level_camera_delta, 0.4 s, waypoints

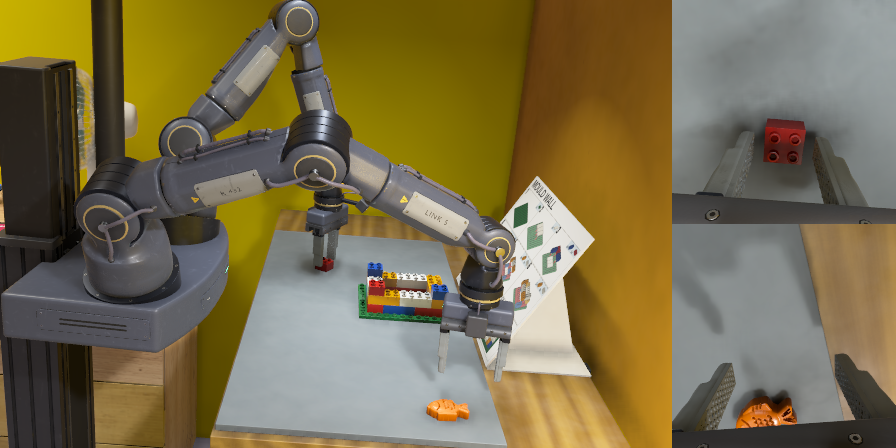R 264 606 1107, 0 100 0, 98 0 -21, 81. L 17 626 1626, 0 100 0, -52 0 -86, 48. Base. Camera 666, 2 32 95, 100 -7 0

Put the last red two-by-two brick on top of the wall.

R500500500500500500500 L500507500500500500472 B500500500
